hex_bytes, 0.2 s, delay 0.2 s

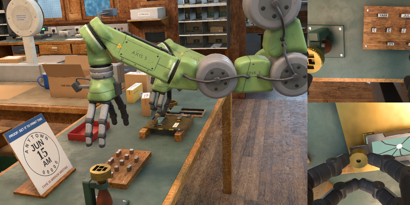R -11 472 1379, -19 98 11, -46 0 -89, 17, tips 19 -16 146, 18 17 146, -18 6 142, -18 -6 142. L -146 350 879, 0 100 0, 33 0 94, 126, tips 18 74 147, 18 -74 147, -18 -74 147, -18 74 147. Base. Camera 535, -2 30 95, 100 7 0

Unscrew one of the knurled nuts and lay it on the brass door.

80E8647FC6B57FF280FA08027F180280082880F8008248108007DC810800800800800800800000800800800800800800800800800800800800800800800
